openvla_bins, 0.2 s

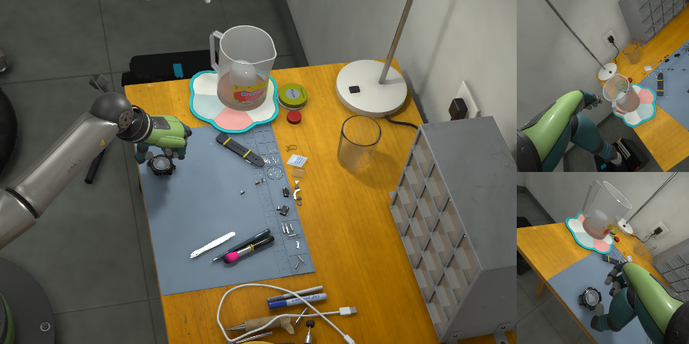R -188 -34 1689, -8 60 80, 86 -36 36, 25, tips 17 19 107, 16 75 108, 6 43 74, -10 40 66, -21 39 59. L -158 -345 1683, -9 60 80, -99 2 -12, 96, tips 15 12 123, 21 -106 124, 4 -106 125, -13 -107 122, -28 -104 102. Camera 2131, 9 -60 -80

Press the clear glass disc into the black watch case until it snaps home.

128 128 128 128 128 128 80 129 124 134 129 134 136 128 129 138 128 128 128 128 128 128 128 128 128 128 128 128 255 128 128 128 128 128 128 128 128 128 128 128 128 128 128 128
